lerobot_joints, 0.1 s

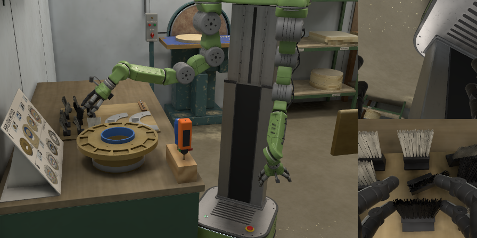R joints 47 -12 62 53 159 68 -105, 482 -642 931, 45 -55 -71, -77 -64 0, 42, tips 18 -29 147, 18 28 147, -18 36 147, -18 -36 147. L joints 7 -29 27 49 148 93 -97, 88 215 556, -53 0 -85, 36 -90 -23, 126, tips 18 74 147, 18 -74 147, -18 -74 147, -18 74 147. Torso joints 736. Base. Camera 1868 486 1577, -84 -39 -37, -42 91 2
{"right_j1.pos": 46.9, "right_j2.pos": -12.4, "right_j3.pos": 61.8, "right_j4.pos": 53.5, "right_j5.pos": 158.6, "right_j6.pos": 67.7, "right_j7.pos": -104.6, "right_grip.pos": 33, "right_thumb_x.pos": 18.5, "right_thumb_y.pos": -29.2, "right_thumb_z.pos": 146.5, "right_index_x.pos": 18.4, "right_index_y.pos": 28.3, "right_index_z.pos": 146.7, "right_middle_x.pos": -18.4, "right_middle_y.pos": 36.3, "right_middle_z.pos": 147.3, "right_ring_x.pos": -18.4, "right_ring_y.pos": -36.2, "right_ring_z.pos": 147.3, "left_j1.pos": 6.9, "left_j2.pos": -29.2, "left_j3.pos": 26.6, "left_j4.pos": 48.7, "left_j5.pos": 148.2, "left_j6.pos": 93.2, "left_j7.pos": -97.3, "left_grip.pos": 100, "left_thumb_x.pos": 18.4, "left_thumb_y.pos": 74.0, "left_thumb_z.pos": 146.6, "left_index_x.pos": 18.4, "left_index_y.pos": -74.1, "left_index_z.pos": 146.5, "left_middle_x.pos": -18.4, "left_middle_y.pos": -74.1, "left_middle_z.pos": 146.5, "left_ring_x.pos": -18.4, "left_ring_y.pos": 74.1, "left_ring_z.pos": 146.5, "t1.pos": 736.2, "forward.pos": 0.0, "left.pos": 0.0, "turn_left.pos": 0.0}

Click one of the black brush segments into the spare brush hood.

{"right_j1.pos": 46.8, "right_j2.pos": -12.5, "right_j3.pos": 62.3, "right_j4.pos": 53.6, "right_j5.pos": 158.2, "right_j6.pos": 68.7, "right_j7.pos": -104.5, "right_grip.pos": 35, "right_thumb_x.pos": 18.5, "right_thumb_y.pos": -29.9, "right_thumb_z.pos": 146.6, "right_index_x.pos": 18.4, "right_index_y.pos": 30.0, "right_index_z.pos": 147.0, "right_middle_x.pos": -18.4, "right_middle_y.pos": 24.8, "right_middle_z.pos": 146.3, "right_ring_x.pos": -18.4, "right_ring_y.pos": -24.7, "right_ring_z.pos": 146.2, "left_j1.pos": 6.9, "left_j2.pos": -29.2, "left_j3.pos": 26.6, "left_j4.pos": 48.7, "left_j5.pos": 148.2, "left_j6.pos": 93.2, "left_j7.pos": -97.3, "left_grip.pos": 100, "left_thumb_x.pos": 18.4, "left_thumb_y.pos": 74.0, "left_thumb_z.pos": 146.6, "left_index_x.pos": 18.4, "left_index_y.pos": -74.1, "left_index_z.pos": 146.5, "left_middle_x.pos": -18.4, "left_middle_y.pos": -74.1, "left_middle_z.pos": 146.5, "left_ring_x.pos": -18.4, "left_ring_y.pos": 74.1, "left_ring_z.pos": 146.5, "t1.pos": 736.2, "forward.pos": 0.0, "left.pos": 0.1, "turn_left.pos": 0.0}
